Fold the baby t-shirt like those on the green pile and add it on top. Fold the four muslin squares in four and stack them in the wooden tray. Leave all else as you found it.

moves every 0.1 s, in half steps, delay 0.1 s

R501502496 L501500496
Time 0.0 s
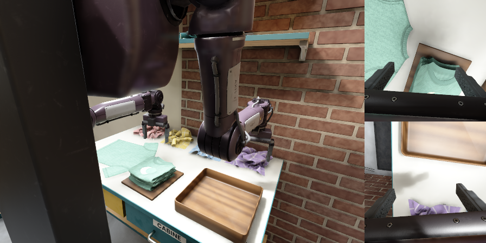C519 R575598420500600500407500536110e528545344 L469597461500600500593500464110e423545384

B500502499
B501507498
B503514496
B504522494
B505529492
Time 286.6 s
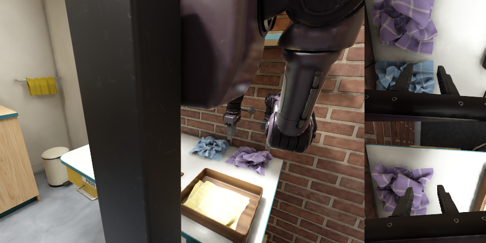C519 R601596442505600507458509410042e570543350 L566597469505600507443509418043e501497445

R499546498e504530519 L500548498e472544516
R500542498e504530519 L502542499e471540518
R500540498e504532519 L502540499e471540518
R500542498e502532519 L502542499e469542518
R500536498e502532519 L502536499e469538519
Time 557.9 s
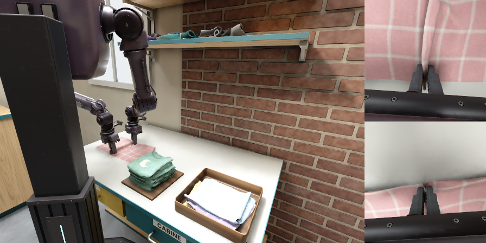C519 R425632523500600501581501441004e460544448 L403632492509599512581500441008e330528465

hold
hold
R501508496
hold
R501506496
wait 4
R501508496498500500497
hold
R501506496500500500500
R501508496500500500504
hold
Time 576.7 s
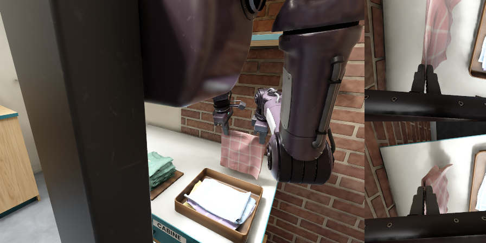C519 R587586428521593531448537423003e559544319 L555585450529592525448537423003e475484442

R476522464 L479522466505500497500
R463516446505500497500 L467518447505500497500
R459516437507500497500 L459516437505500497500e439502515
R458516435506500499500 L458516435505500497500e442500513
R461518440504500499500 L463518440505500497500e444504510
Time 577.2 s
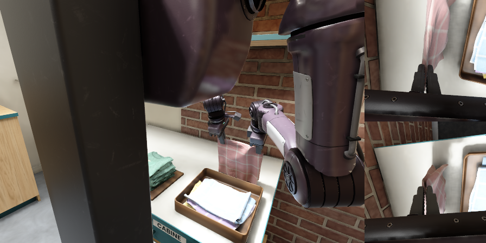C519 R580591418523591536449543425003e560545304 L548590440533590529449542425003e471487442

R465520447504500499500 L466520445504500499500e447506508
R469520450504500499500 L467522447504500499500e451506507
R469520448505500497500 L469520448505500497500e453502508
R471520448505500497500 L467520447505500497500e455500508
R473520449505500497500 L471518448504500499500
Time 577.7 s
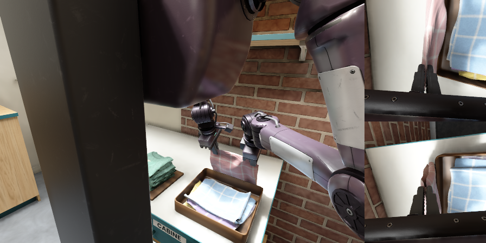C519 R569595403526588540450547427003e568541287 L537595425535588532450547427003e468493442

R477518458 L475516455504500499500
R487514468502502499500 L483512467504500499500
R495508485 L494508482
hold
hold
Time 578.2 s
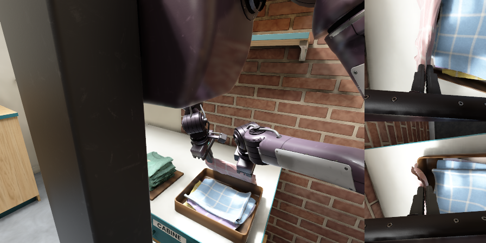C519 R563599393528586542451551429003e578535282 L531598415537586535452550428003e466498440

hold
hold
L503500495
R502506492 L500502490
R496512483 L492510480502502500500
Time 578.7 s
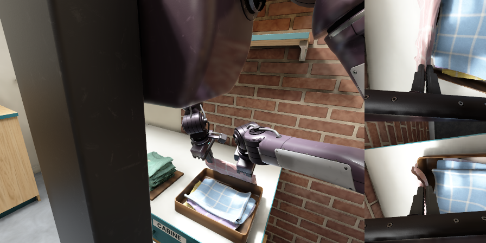C519 R563599393528586542451550429003e578535282 L531599415537586535452550428003e466498440

R488518473502500500500 L485518466
R480526461 L477524456
R476532453502500500500e504508528 L473528449502500500500
R476534453502498500500 L473530447502500499500
R473536455 L475534449
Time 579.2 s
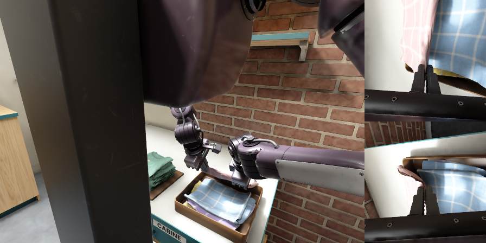C519 R556604384527586543451551429003e581532280 L524604406538585536451551429003e466503438

R475540455 L476538451
R477542458500500502500 L476540451500502502500e538488496
R477544458497500503500 L476540453497502503500e538488494
R478542460497500503500 L479538456495500503500
R481534465497502503500 L484530463495500503500
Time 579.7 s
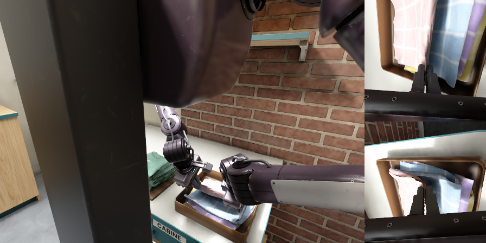C519 R548615372526587542451549428003e580532278 L516615394537586535451550429003e472509434

R489522475495502503500 L490520471495502503500
R496512489 L500510484
hold
L506502493
hold
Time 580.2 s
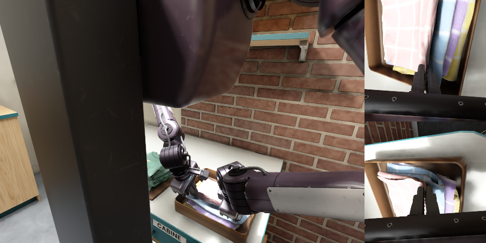C519 R545618368524588540450547427003e579532277 L513618390535588532450547428003e473512432

R507504497500500500513 L506502491500500500513
hold
hold
hold
hold
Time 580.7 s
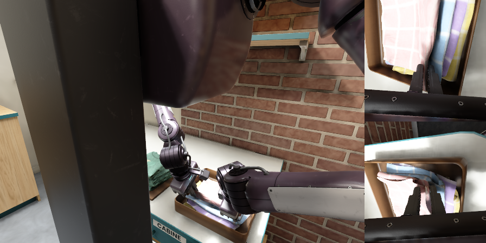C519 R545618368524589540450546427016e579532277 L513618390535588532450547427014e473512432

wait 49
R507506497
R509508496 L508504492
hold
R507506497
hold
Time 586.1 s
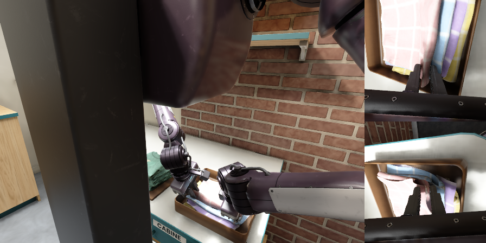C519 R546619368524589540450546427016e579532277 L514619390535588532450547427016e473512431

hold
R499502494497500503500 L503500486497500503503
R496500491492500506505 L500496482490500506505
R493496486486502509500 L497492479485500511500
R493490484481502510509 L497488479483500512508
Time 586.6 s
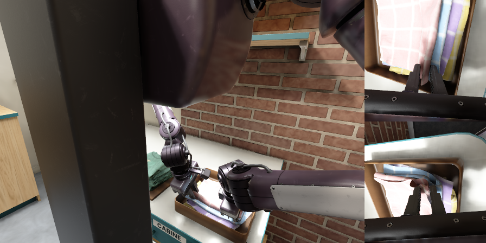C519 R545618367521591536449541425016e579532276 L513618389532591528448541425021e470512432

R497474487481500512500 L497472479480500514500
R500458490482500514503 L499454485482500514504e452462532
R505446497485502513500 L504444493487500513500e460460530
R513440507488502509504 L507440504491500514503e465460529
R526442522488500507500 L513442522494500515500e471456528
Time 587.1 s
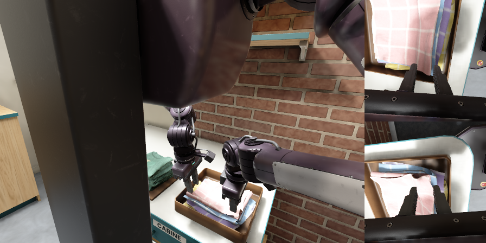C519 R543606365512597520445523420032e569531267 L511606386520597513445522420032e462512434

R537446535490500506503 L520446539496498516504e476448531
R543452545492502506500 L525454551498498516500e474448531
R544460549492502506512 L528460556496498516511e469450528
R542468549492500506500 L529468552495498513500
R540472548494498507513 L530476550496500509513
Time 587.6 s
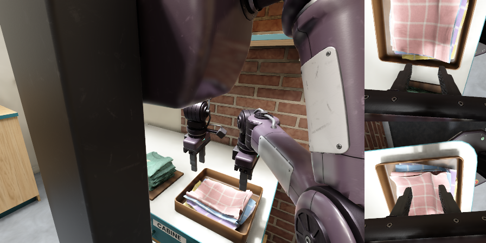C519 R553593374506599509443511418047e545540273 L517593399507599509444511418047e467503438

R540476548495500505500 L530480550495500505500
R542480549495500505513 L531482552495500505513e451458524
R546484550495500505500 L534484555495500505500e460458522
R546486552495500505506 L536488556493500504507e459470517
R539492544495500503500 L530494548495500503500e458480515
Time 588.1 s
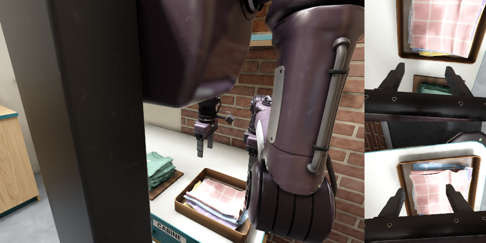C519 R564588388501600503443503418079e539546295 L525587415501600503444503417079e469494441

R527498533498500501500 L522498536497500503500
R513500515500500502500 L512500517
hold
R501502496
hold
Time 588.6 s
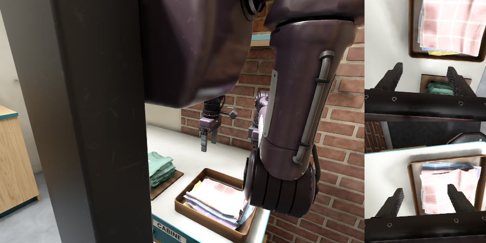C519 R569587394500600500443500418079e542547306 L529586422500600501444500417080e471492441

hold
hold
L502504499
R500500500 L502504500
hold
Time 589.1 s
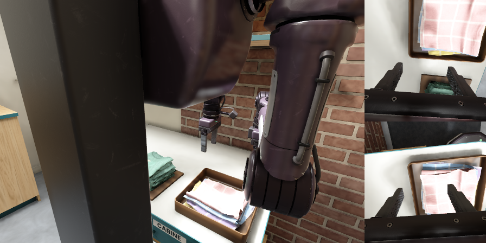C519 R569587394500600500443500418079e542547306 L529586422500600501444500417080e471492441

hold
hold
R490508490500500500494 L497510485500500500493
R480516479500500500482 L490518471500500500481
R468524468 L481524459
R461528462501500502470 L476528451500500500475
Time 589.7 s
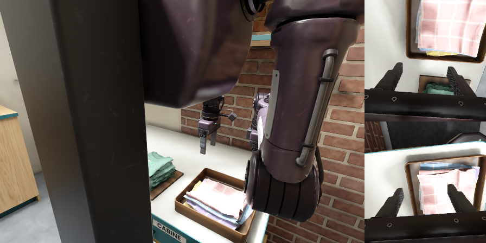C519 R567588392501600500443500418079e542547303 L528588419500600501443500418075e470494441

R460534460 L475534447
R461536462500500500478 L479536450498500500489
R465538463 L480538452
R465538463500500502495 L482540453500500500495
R463540463 L481542450
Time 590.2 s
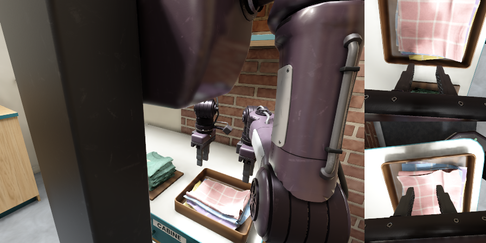C519 R556597382501600500443500418039e540545290 L521597406500600500443500418039e469501439

R463542463501500502495 L481544448500500500495e459514501
R465544465 L483546451
R470548470502498500497 L485548458
R478554479 L489554469
R487556487500500502500 L495556478
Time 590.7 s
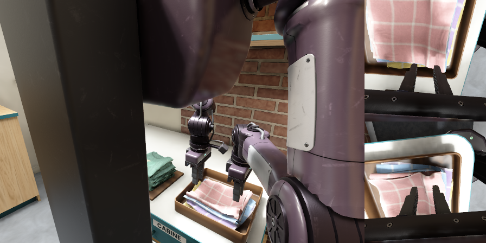C519 R546609372501600500444500417026e541542279 L515609393500600500444500417028e470509434

R493550494 L499550487
R496538499 L501540494500500500497
R500520500 L501524496
hold
R500502498
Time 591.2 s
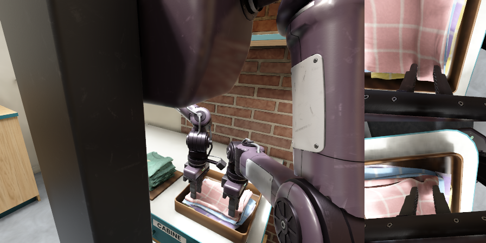C519 R544620370500600500444500417026e543542280 L514620390500600500444500417028e470515430

R500502498
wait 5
R500500500 L501502496
hold
hold
hold
